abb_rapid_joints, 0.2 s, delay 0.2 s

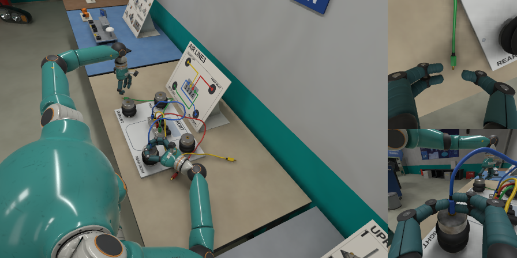R joints 72 22 -53 93 130 -51 12, 322 206 898, -52 86 0, 85 52 2, 6, tips 0 -13 130, 12 8 131, -12 11 131. L joints -23 91 43 80 -85 85 -140, 330 674 841, 0 1 -100, -57 -82 -1, 30, tips 0 24 130, 12 -23 131, -12 -23 131. Torso joints 385. Base. Camera 162 -477 1668, 33 63 -70, 91 -41 6
T_ROB_R: MoveAbsJ [71.8,22.1,-53.3,92.6,130.1,-50.8,11.6], vmax, fine, tool0;
T_ROB_R: g_MoveTo 5.6;
T_ROB_R: Set_thumb [0.0,-13.3,129.6];
T_ROB_R: Set_index [11.5,8.1,130.9];
T_ROB_R: Set_middle [-11.5,10.7,131.2];
T_ROB_L: MoveAbsJ [-23.2,90.6,42.5,80.2,-85.1,85.2,-139.7], vmax, fine, tool0;
T_ROB_L: g_MoveTo 30.4;
T_ROB_L: Set_thumb [0.0,24.4,129.5];
T_ROB_L: Set_index [11.5,-23.2,130.6];
T_ROB_L: Set_middle [-11.5,-22.9,130.5];
Set_torso [384.6];
Set_base [0.0,0.0,0.0];

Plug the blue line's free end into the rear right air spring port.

T_ROB_R: MoveAbsJ [71.1,21.7,-53.5,91.6,129.7,-51.4,10.6], vmax, fine, tool0;
T_ROB_R: g_MoveTo 0.0;
T_ROB_R: Set_thumb [0.0,3.2,118.2];
T_ROB_R: Set_index [11.5,-5.0,122.5];
T_ROB_R: Set_middle [-11.5,-5.2,122.0];
T_ROB_L: MoveAbsJ [-23.1,90.7,42.4,80.0,-85.0,85.2,-139.8], vmax, fine, tool0;
T_ROB_L: Set_thumb [0.0,25.1,129.7];
T_ROB_L: Set_index [11.5,-23.2,131.0];
T_ROB_L: Set_middle [-11.5,-22.9,130.4];
